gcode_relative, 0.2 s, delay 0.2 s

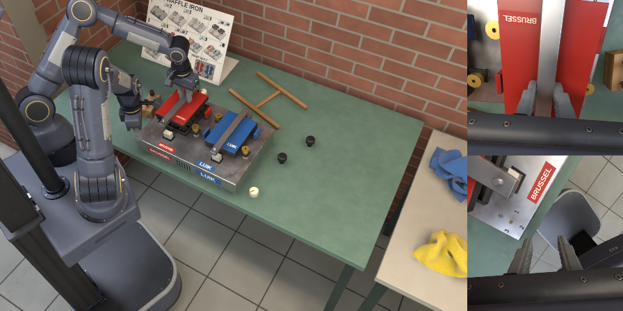R 298 2 987, 0 0 -100, -57 -82 0, 36. L 525 32 988, 1 0 -100, -32 95 0, 24. Base. Camera -82 -954 2096, 40 47 -79, 75 -66 -1

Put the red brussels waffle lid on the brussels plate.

T2 G91 G1 X0.2 Y0.3 Z-13.2 A0.0 B0.0 C0.0 S0.5
